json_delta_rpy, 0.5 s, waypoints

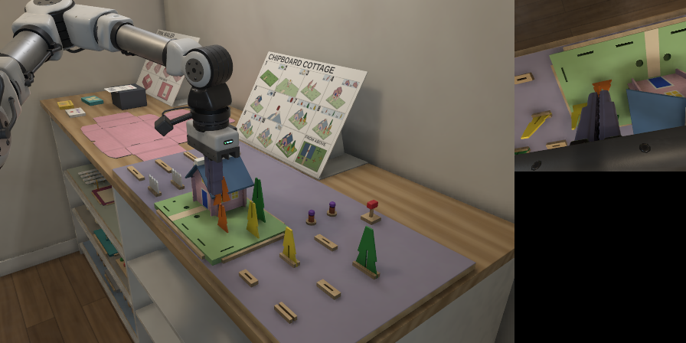R 604 -36 126, 0 0 -100, -1 100 0, 2. Base. Camera 270 -667 481, 51 75 -42, 82 -57 -1

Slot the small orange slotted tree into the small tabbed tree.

{"arm": {"position": {"x": -0.6, "y": -0.2, "z": -6.0}, "grip": 0.00}, "base": {"forward": 0.1, "left": -0.1, "turn_left": 0.0}}
